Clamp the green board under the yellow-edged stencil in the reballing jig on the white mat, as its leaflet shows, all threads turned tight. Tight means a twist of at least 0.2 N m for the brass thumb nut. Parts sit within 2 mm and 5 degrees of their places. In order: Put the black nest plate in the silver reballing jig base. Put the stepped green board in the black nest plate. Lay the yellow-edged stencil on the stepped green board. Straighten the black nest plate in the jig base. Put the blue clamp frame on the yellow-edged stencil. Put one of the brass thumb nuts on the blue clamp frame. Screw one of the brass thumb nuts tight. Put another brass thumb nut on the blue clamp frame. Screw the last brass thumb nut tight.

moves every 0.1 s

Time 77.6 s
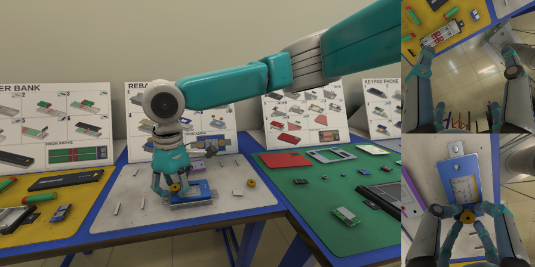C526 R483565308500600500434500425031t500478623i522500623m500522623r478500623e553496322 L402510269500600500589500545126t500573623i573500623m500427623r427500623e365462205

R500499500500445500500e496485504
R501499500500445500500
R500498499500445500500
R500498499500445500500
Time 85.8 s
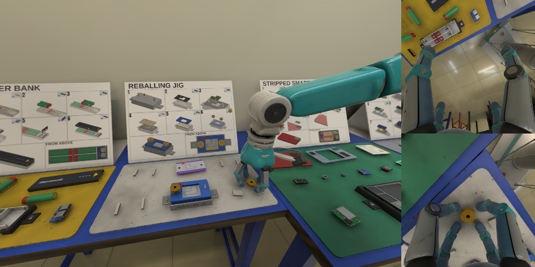C526 R536573319500600500402500479039t500474623i526500623m500526623r474500623e605496312 L402510269500600500589500545126t500573623i573500623m500427623r427500623e365462205

hold
hold
hold
Rt500504500i495500500m500496500r505500500
hold
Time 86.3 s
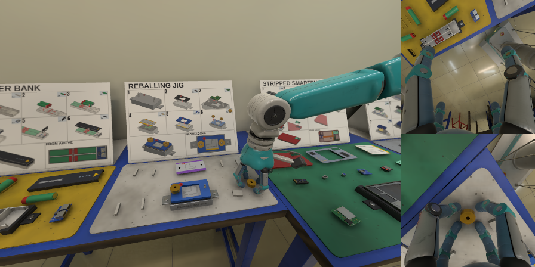C526 R536573319500600500402500479037t500475623i525500623m500526623r475500623e605497312 L402510269500600500589500545126t500573623i573500623m500427623r427500623e365462205

Rt500504500m500496500r505500500
Rt500504500i495500500m500495500r505500500
Rt500504500i495500500r505500500
Rt500504500i495500500m500495500r505500500
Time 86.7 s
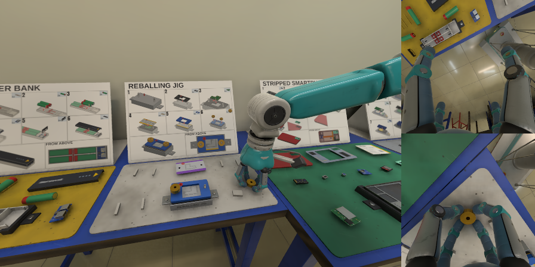C526 R536573319500600500402500479025t500481623i519500623m500520623r482500623e605497312 L402510269500600500589500545126t500573623i573500623m500427623r427500623e365462205

Rt500504500i495500500m500495500r506500500
Rt500499500i500500499m500495500r501500500
Rt500501500i497500499m500498500r503500499
Rt500507497i490500495m500492496r511500495
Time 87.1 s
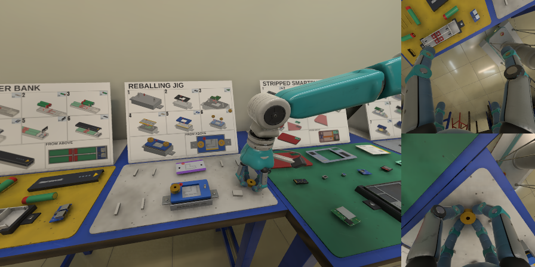C526 R536573319500600500402500479022t500482623i518500623m500517624r483500624e605497312 L402510269500600500589500545126t500573623i573500623m500427623r427500623e365462205

Rt500512495i482500492m500485492r518500491
Rt500514493i479500489m500481489r521500488
R501498499
R501495499
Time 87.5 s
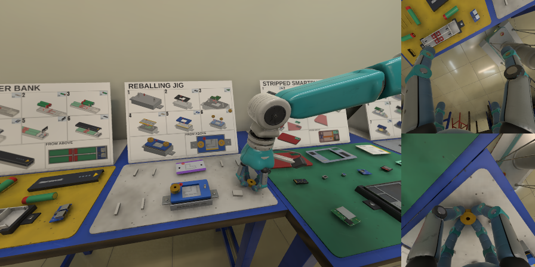C526 R536573319500600500402500479019t500483623i517500623m500516623r484500623e605497312 L402510269500600500589500545126t500573623i573500623m500427623r427500623e365462205

R500491500m500483490
R500489500
R500486499500493500500
R499481499500481500500
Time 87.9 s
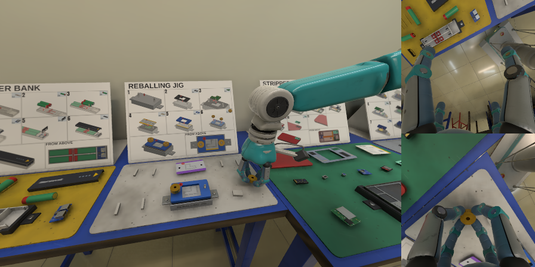C526 R536568319500600500404500471019t500483623i517500623m500516622r484500623e606494313 L402510269500600500589500545126t500573623i573500623m500427623r427500623e365462205

R495477498500469500500
R488474497500458500500
R481475495499452500500
R474481492499451500500
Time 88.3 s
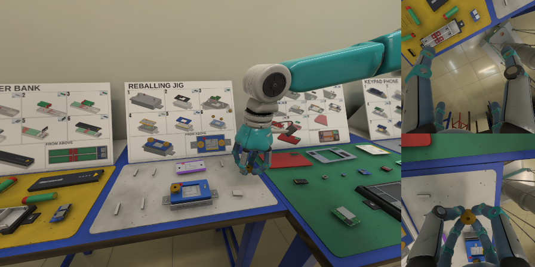C526 R531559318500600500434500425019t500483623i517500623m500516622r484500623e602488316 L402510269500600500589500545126t500573623i573500623m500427623r427500623e365462205

R470488491500451500500
R468493492500451500500e467498514
R467496492500451500500
R467498491500451500500
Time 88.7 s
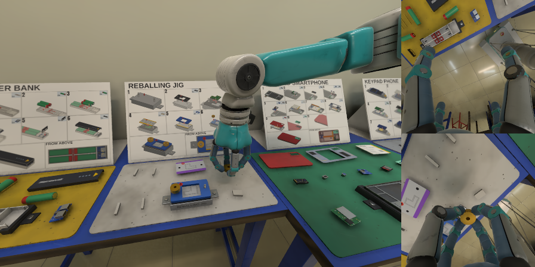C526 R515555314500600500512500401019t500483623i517500623m500516622r484500623e588488322 L402509269500600500589500545126t500573623i573500623m500427623r427500623e365462205

R469499491500451500500
R472499492499450501500
R478499494499451501500
R485499496500451501500
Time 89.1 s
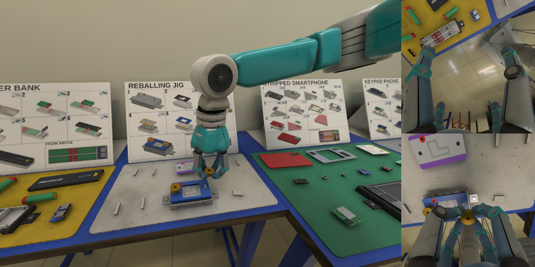C526 R504556311500600499577500436019t500483623i517500623m500516622r484500623e575487325 L402509269500600500589500545126t500573623i573500623m500427623r427500623e365462205

R492501497500459500500
R497502498500474500500t500513493i481499490m500483491r520499489
R499502499500487500500i481499490r520499489
Ri481499490r520499489
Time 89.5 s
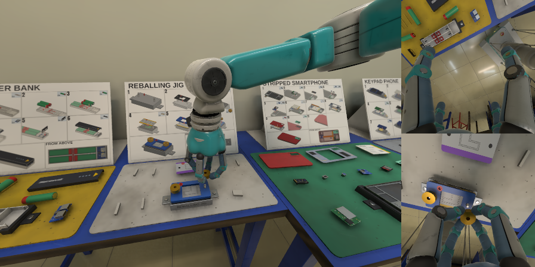C526 R502557311500600500594500466019t500484623i517500623m500516622r484500623e572487326 L402509269500600500589500545126t500573623i573500623m500427623r427500623e365462205

Ri481499490r520499489
Ri481499490r520499489
Ri481499490r520499489
R501502499500489500500i481499490r520499489
R500508498500471500500i481498490r520498489
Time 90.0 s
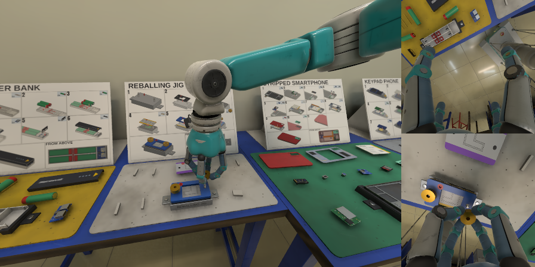C526 R502558311500600500598500478019t500484623i517500623m500516622r484500623e572487326 L402509269500600500589500545126t500573623i573500623m500427623r427500623e365462205

R500511498500469500500i481498490r520498489
R500510499500484500500i481498490r520498489
R500508500500496500500i481498490r520498489
R500505500i481498490r520498489
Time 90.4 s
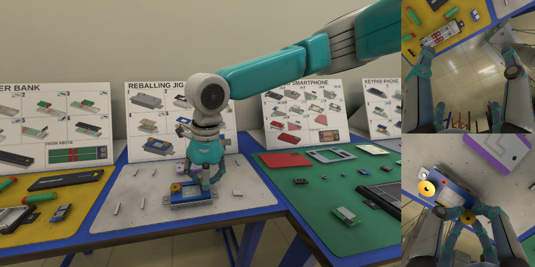C526 R502563311500600500600500501019t500484623i517500623m500516622r484500623e570488326 L402509269500600500589500545126t500573623i573500623m500427623r427500623e365462205

R500502499i481498490r520498489
R500500498i481498490r520498489
R501500498i481498490r520498489
Ri481498490r520498489
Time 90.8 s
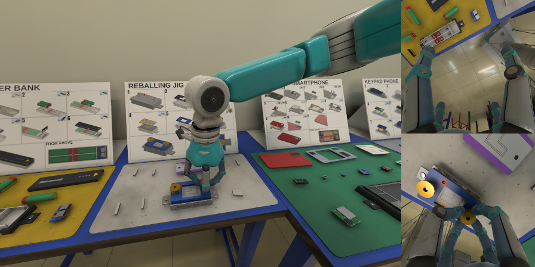C526 R502564310500600500600500500019t500484623i517500623m500516622r484500623e570489325 L402509269500600500589500545126t500573623i573500623m500427623r427500623e365462205

R501500500i481498490r520498489
R501500500i481498490r520498489
R500501499i481498490r520498489
R500501499i481498490r520498489
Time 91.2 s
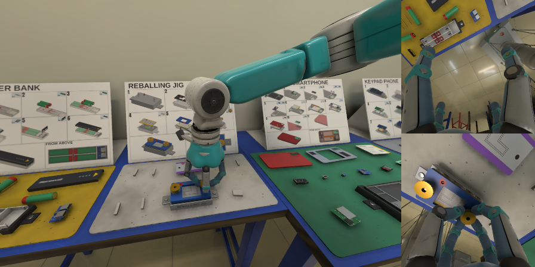C526 R502565311500600500600500500019t500484623i517500623m500516622r485500623e570489325 L402509269500600500589500545126t500573623i573500623m500427623r427500623e365462205

Ri481498490r520498489
Rt500513493i481498490m501483491r520498489
Ri481498490m501483491r520498489
Ri481498490m501483491r520498489
Ri481498490m501483491r520498489
R500499499500513500500i481498490m501483491r520498489
